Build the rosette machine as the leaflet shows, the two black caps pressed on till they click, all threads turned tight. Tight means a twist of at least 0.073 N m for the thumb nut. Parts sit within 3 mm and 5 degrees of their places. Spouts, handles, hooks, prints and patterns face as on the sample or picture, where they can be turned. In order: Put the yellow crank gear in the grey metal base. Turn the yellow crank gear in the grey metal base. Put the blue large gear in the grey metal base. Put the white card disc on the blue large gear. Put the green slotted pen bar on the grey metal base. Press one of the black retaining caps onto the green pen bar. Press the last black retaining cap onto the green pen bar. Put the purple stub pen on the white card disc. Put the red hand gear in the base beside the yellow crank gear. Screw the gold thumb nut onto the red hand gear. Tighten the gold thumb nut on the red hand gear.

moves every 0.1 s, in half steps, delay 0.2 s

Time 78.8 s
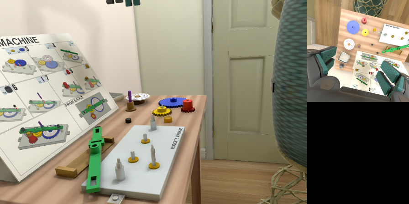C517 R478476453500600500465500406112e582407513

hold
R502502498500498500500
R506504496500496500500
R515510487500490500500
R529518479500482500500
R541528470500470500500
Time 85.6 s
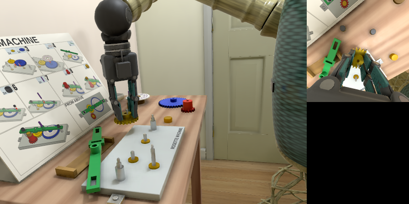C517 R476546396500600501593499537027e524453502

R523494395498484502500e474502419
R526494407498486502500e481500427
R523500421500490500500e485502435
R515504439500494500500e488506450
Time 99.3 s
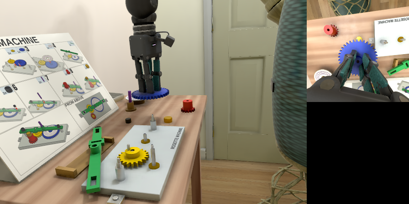C517 R491537420501600501437501423020e557414499

R485498383e460506410
R501502388e470504415
R512518405e477506425
R515534427e477510437
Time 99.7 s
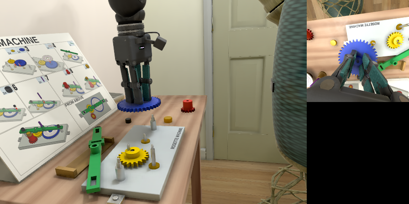C517 R486536393501600501437501422020e546416479

R512542455e480512457
R507540480e483512475
R504530496
R500516500
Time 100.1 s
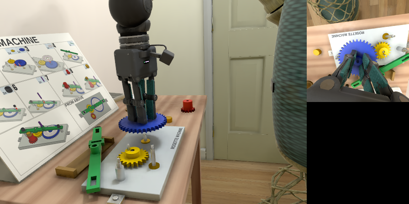C517 R488544379500600501437501423020e541418464

hold
hold
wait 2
R500500500
hold
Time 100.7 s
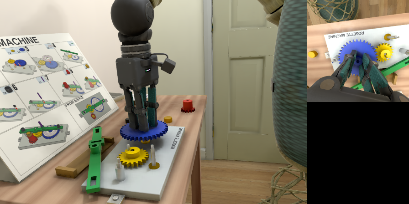C517 R488547379500600500437500423020e539419462

hold
R500502500
R502506500500502500500
R502508500
R502508500
R500510500
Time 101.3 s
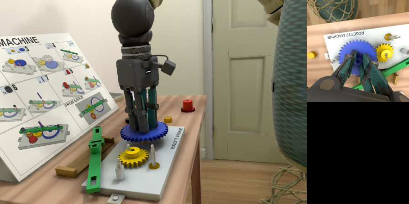C517 R489548379500600500436500423020e539419462

R500510500
R500510500
R500510500
R500510500
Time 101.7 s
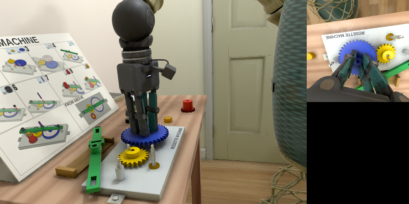C517 R489550379500600500436500423020e538420461

R500512500
R500512500
hold
R502502500
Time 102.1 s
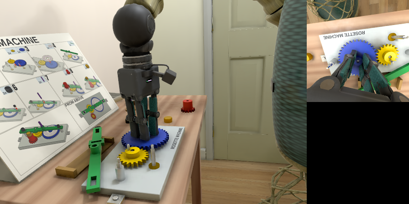C517 R489553379500600500436500423020e537421460

hold
hold
R500500500500500500512
hold
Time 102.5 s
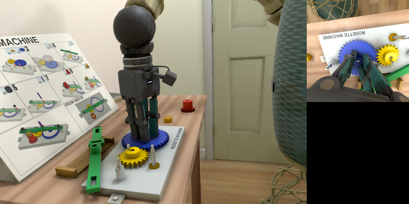C517 R489553379500600500436500423020e537421459

hold
hold
hold
R500500500
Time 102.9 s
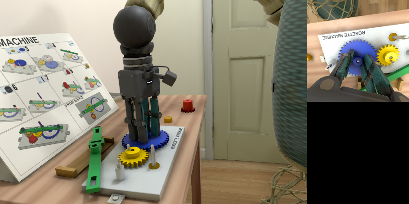C517 R489553379500600500436500423032e537421459

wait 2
R500494500e498502508
R500484500
R498466506
R495452516
R486448547500502500500e522486553
R475454579500504500500e525490575
